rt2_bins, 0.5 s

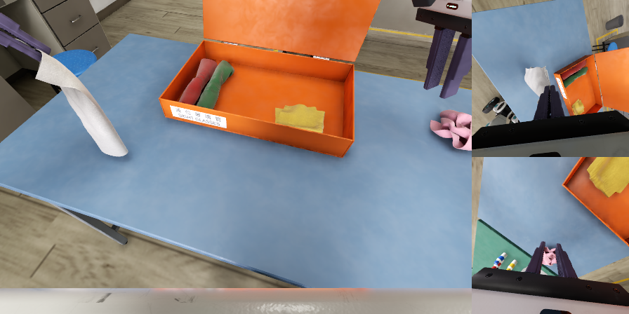R 504 -401 187, -13 -36 -92, 96 19 -21, 28. L 472 308 278, 39 -25 -88, 75 -46 47, 3. Base. Head 0 55. Camera 143 0 460, 57 0 -82, 0 -100 0

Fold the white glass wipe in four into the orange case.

0 132 117 124 122 142 153 200 140 113 142 132 135 133 245 128 128 128 128 128
